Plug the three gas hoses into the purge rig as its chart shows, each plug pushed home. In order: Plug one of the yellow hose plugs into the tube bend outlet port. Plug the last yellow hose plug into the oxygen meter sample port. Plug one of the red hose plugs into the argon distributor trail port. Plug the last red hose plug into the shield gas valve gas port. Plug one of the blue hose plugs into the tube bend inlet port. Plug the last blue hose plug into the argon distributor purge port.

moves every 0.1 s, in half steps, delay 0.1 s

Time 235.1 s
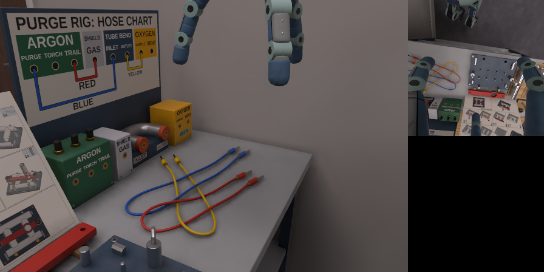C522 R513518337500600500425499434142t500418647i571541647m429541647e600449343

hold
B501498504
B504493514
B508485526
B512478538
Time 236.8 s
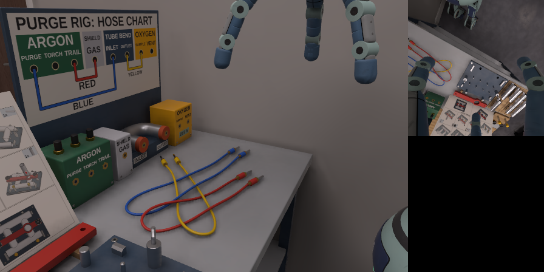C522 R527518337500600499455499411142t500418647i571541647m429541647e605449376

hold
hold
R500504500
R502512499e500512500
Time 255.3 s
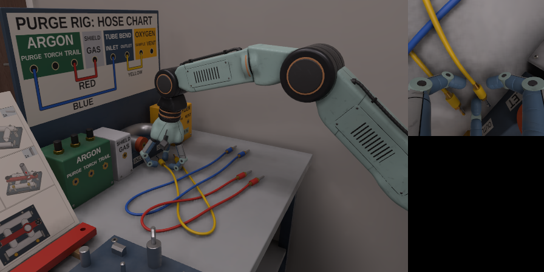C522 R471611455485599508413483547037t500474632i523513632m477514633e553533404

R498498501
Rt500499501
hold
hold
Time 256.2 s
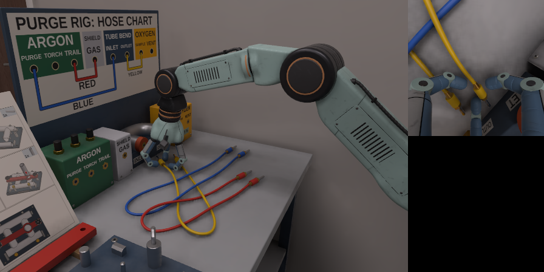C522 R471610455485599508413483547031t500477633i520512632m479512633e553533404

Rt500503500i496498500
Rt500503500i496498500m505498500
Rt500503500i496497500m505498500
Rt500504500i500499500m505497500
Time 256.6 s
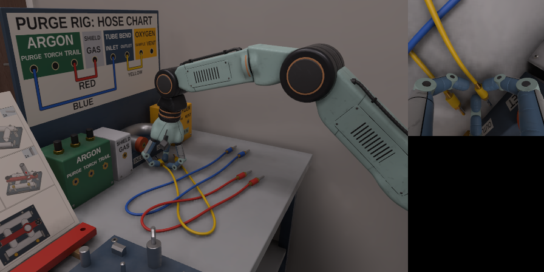C522 R471610455485599508413483547022t500480633i516510632m484509633e553533404

Rt500504500i501500500m505497499
R500502500t500504500m506497499
Rt500504500m506498499
Rt500504500m501501499
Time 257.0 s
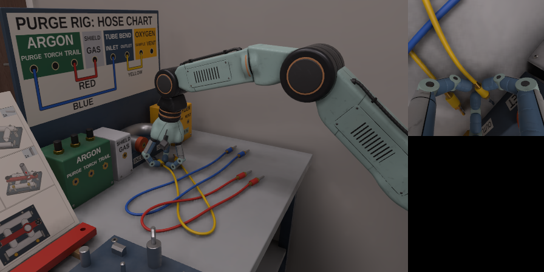C522 R471610455485599508413483547016t500485633i517509633m488506633e553533404

Rt500504500
Rt500505500
Rt500505500
Rt500502500
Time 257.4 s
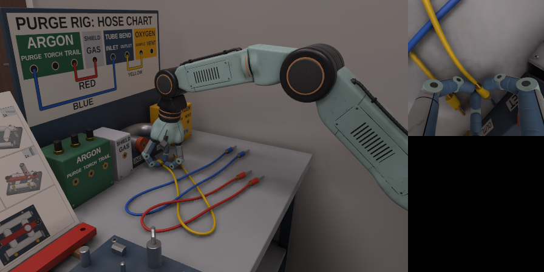C522 R471611455485599508413483547013t500490633i518510633m488506633e553533404

Rt500504496i491495494m509495494
Rt500513489i480488485m519489484
Rt500519482i472484474m526485473
Rt500518484
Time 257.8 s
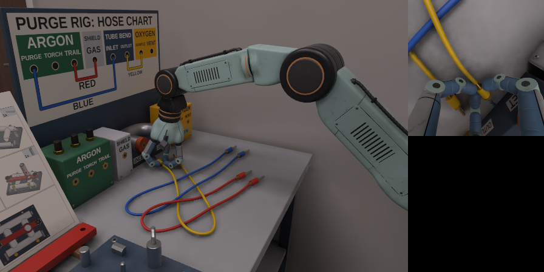C522 R471611455485599508413483547007t500493631i516510632m491502631e553533404

Rt500518484i474483476m525490476
Rt500516487i477483480m523492480
Rt500513490i482485485m519494485
R500502500t500513490
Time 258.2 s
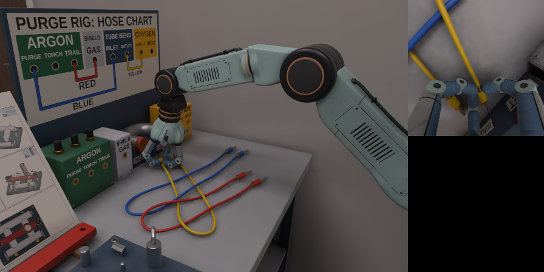C522 R471611455485599508413483547005t500495631i513512631m491500630e553533404

hold
R500502500
hold
R500502500
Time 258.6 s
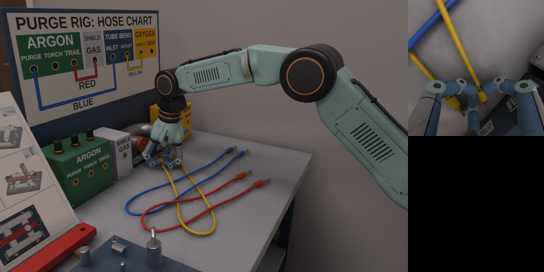C522 R471611455485599508413483547005t500494631i512512631m491500630e553533404

hold
hold
hold
hold
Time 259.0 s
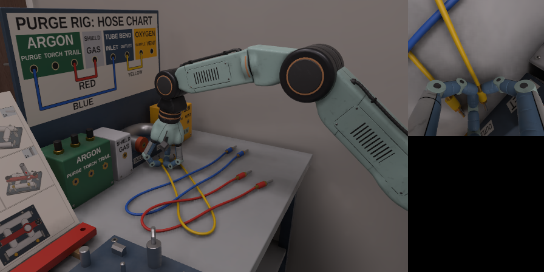C522 R471611455485599508413483547005t500495631i512512631m491500630e553533404

hold
hold
R500486500
R500468500
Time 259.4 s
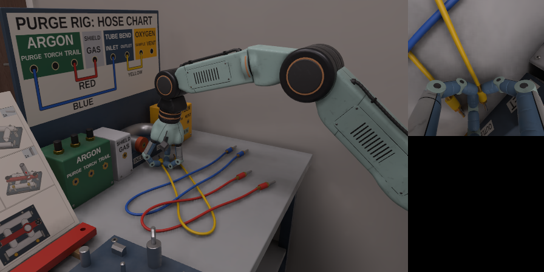C522 R471611455485599508413483547005t500494631i512512631m491500630e553533404

R506444498
R516424494497498497500
R539424488493492495500
R564440480491486492500t500514489i481484483m521494483
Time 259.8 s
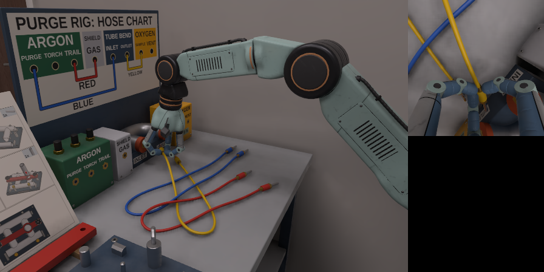C522 R472600454486599508413484546005t500494631i512512631m491500630e555530403

R581454479489476491500t500516487i478483480m523492480
R585464483492466491500t500518485i476482477m525491477
R567478502500454494500t500519484i475481475m526491475
R544488521508444501500t500519483
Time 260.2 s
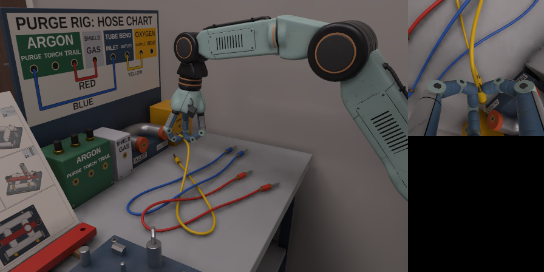C522 R488589450490600500405491531005t500495631i512512632m491499631e565521400

R526500533512440508500i476480474m526490474
R518512537512442511500i477480473m527490474
R521532537511448509500
R518552537511456509500t500517485i478481476m526491477
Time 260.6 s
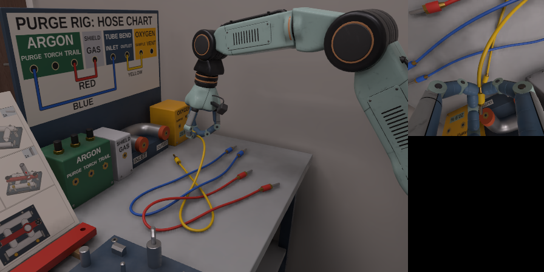C522 R495589457485599503402485488003t500496631i510512632m491499631e571517399

R488544536506474508500t500514488i482483481m522493482
R460524533504490507500t500516487i480482478m524492479
R457512523m524492480
R472504513501500504500t500514488i482483481m522493482
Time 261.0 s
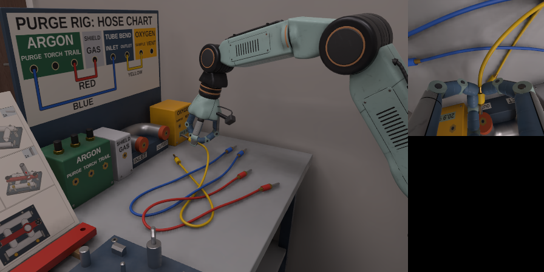C522 R493597465478597504408481467003t500496631i510512632m491499631e569520403

R487500506t500514489m522493483
Ri483484482m521494483
hold
hold
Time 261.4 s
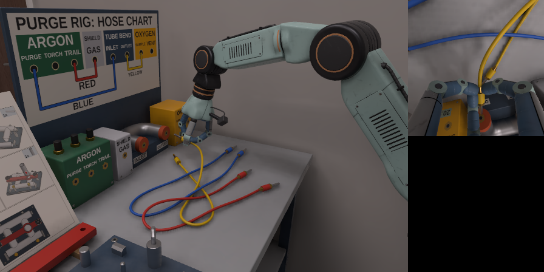C522 R489598466476597504408479467003t500496631i510512633m491499631e567522405

R501500502
R498500504500498500500
R494500508500496500500
R492500509500496500500
R492500509500496500500
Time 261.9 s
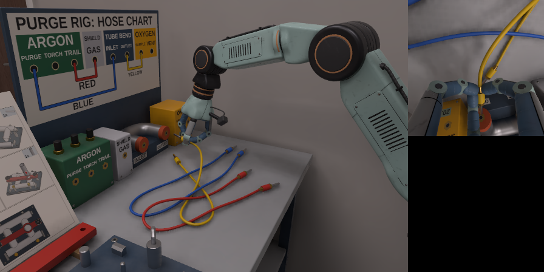C522 R488598467476597504409479465003t500496631i510512633m491499631e566523406

R494500508
R492500509500498500500
R492500509500496500500
R492500509
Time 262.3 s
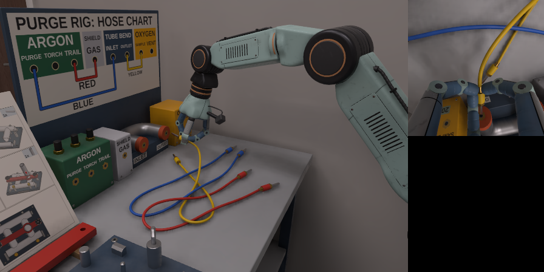C522 R486598469476597503409479463003t500496631i510512633m491499631e564525408

R494500508501498502500
R492502506
R491504508500498500500
R490504506
